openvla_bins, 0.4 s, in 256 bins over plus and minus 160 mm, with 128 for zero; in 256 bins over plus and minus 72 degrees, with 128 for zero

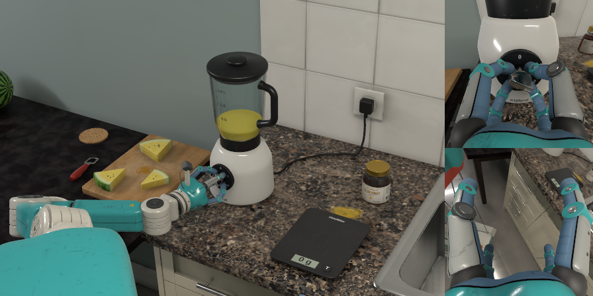R 114 320 1213, -26 1 96, 93 28 25, 126, tips 0 -73 123, 72 0 123, 0 72 123, -72 0 123. L -13 78 1855, 66 -38 65, 52 -39 -76, 25, tips 0 20 123, 18 0 122, 0 -19 122, -21 0 123. Camera 1131, -5 -85 -53

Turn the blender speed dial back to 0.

128 128 128 128 128 128 255 128 128 128 128 128 128 128 128 128 128 128 128 128 128 128 125 130 125 21 128 128 128 129 127 129 128 128 128 128 127 129
